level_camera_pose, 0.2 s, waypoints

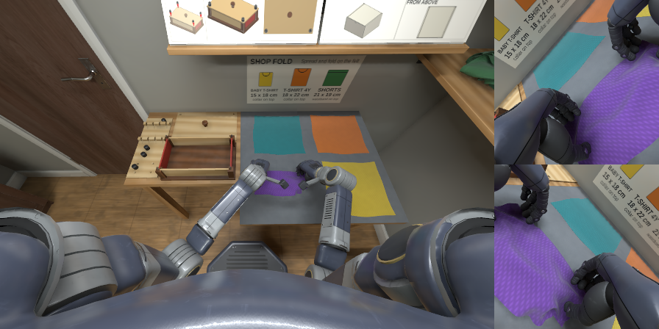R 242 708 339, 1 100 0, -29 0 96, 29, tips 15 25 125, 22 69 125, 4 68 125, -13 69 122, -28 71 109. L 65 709 344, 0 100 0, -30 0 -95, 45, tips 15 -17 124, 21 -77 125, 4 -77 125, -12 -78 122, -27 -79 109. Base. Head 0 60. Camera 725, 0 87 50, 100 0 0
R560677335501600500471500596029t500500500i500500500m500500500r500500500l500500500 L516677336500600500470500405045t500500500i500500500m500500500r500500500l500500500 B500500500 E500500

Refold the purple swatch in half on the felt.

R560678335500600500471500596028i501501500 Lm500499500r499500500
